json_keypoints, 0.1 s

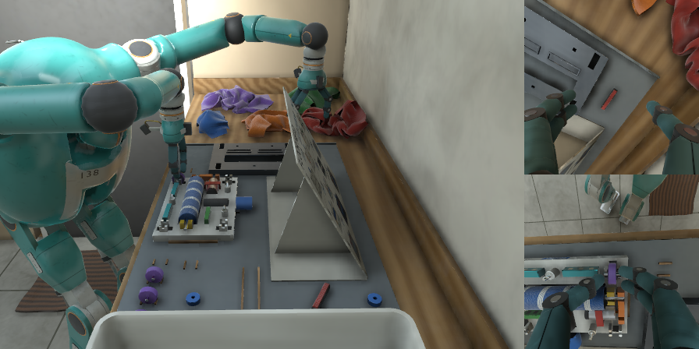R 285 117 64, 2 -4 -100, -52 85 -5, 21, tips 0 -19 145, 12 18 146, -12 21 147. L 500 479 134, 0 0 -100, 52 86 0, 99, tips 0 59 146, 12 -58 146, -12 -58 147. Base. Camera 985 -627 606, -44 75 -49, 86 51 0
{"right": {"points": [282.5, 122.0, 183.7, 296.1, 99.6, 64.8, 274.6, 134.5, 62.9], "thumb": [0.0, -18.8, 145.1], "index": [11.5, 17.6, 146.3], "middle": [-11.5, 20.9, 147.3]}, "left": {"points": [499.6, 479.3, 254.2, 530.8, 530.1, 134.2, 469.1, 427.8, 134.3], "thumb": [0.0, 58.9, 145.7], "index": [11.5, -57.7, 146.5], "middle": [-11.5, -57.6, 146.8]}, "base": [0.0, 0.0, 0.000]}

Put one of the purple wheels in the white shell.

{"right": {"points": [296.3, 100.3, 207.2, 311.2, 75.9, 88.4, 287.1, 114.9, 86.2], "thumb": [0.0, -21.1, 145.6], "index": [11.5, 19.5, 146.9], "middle": [-11.5, 22.6, 147.2]}, "left": {"points": [499.5, 479.2, 254.5, 530.8, 530.1, 134.5, 468.9, 427.6, 134.5], "thumb": [0.0, 59.1, 145.7], "index": [11.5, -57.9, 147.0], "middle": [-11.5, -57.9, 146.8]}, "base": [0.0, 0.1, 0.000]}
